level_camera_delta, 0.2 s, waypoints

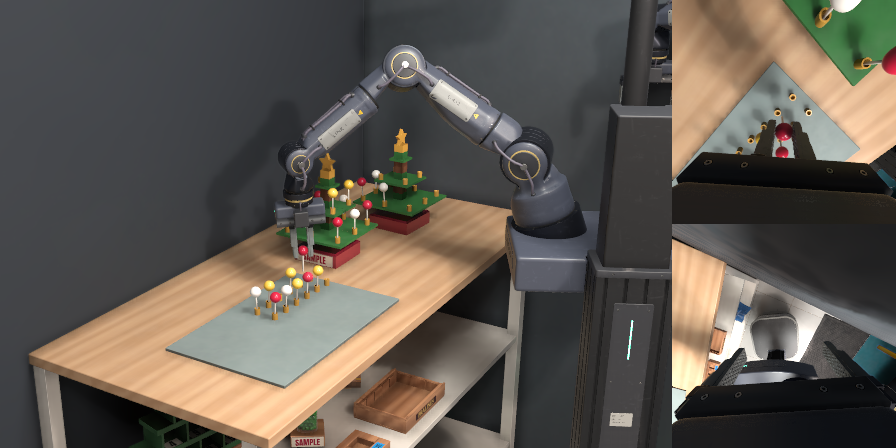R 769 602 2403, 0 100 0, 100 0 -8, 110. L -76 866 2124, 6 100 3, 99 -6 12, 23. Base. Camera 962, 0 35 94, 100 0 0

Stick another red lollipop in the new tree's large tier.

R500500500500500500500 L538473514500500500499 B500500500
